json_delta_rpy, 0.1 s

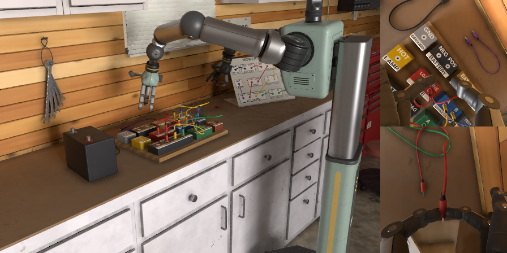R 681 -458 125, 30 7 -95, 88 -40 24, 5, tips 0 -13 127, 23 83 143, 0 10 129, -23 84 143. L 724 209 197, 28 -1 -96, 54 -83 16, 24, tips 0 22 145, 23 -98 133, 0 -20 147, -23 -102 129. Base. Camera -289 1556 658, 47 -81 -33, -87 -50 -2

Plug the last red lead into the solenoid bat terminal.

{"right": {"position": {"x": -0.8, "y": -0.1, "z": 29.5}, "rotation": {"roll": 3.0, "pitch": -4.5, "yaw": 0.1}, "grip": 0.00}}
